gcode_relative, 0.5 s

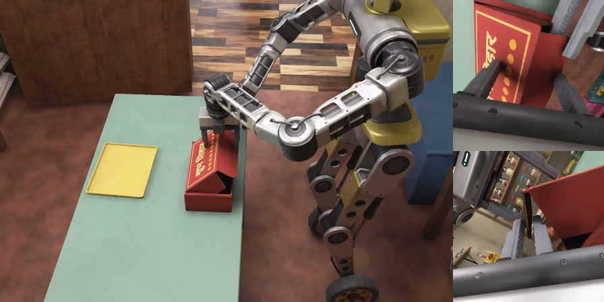R 442 53 140, 26 96 12, 65 -8 -76, 16. L 481 98 147, -3 1 -100, -99 14 4, 80. Base. Camera 543 1165 1190, -5 -70 -71, -100 8 -1

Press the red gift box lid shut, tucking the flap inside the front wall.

T1 G91 G1 X-4.8 Y-17.9 Z-2.2 A0.1 B0.5 C0.0 S15.9
T2 G91 G1 X0.5 Y0.0 Z-0.1 A0.0 B0.0 C0.0 S79.1
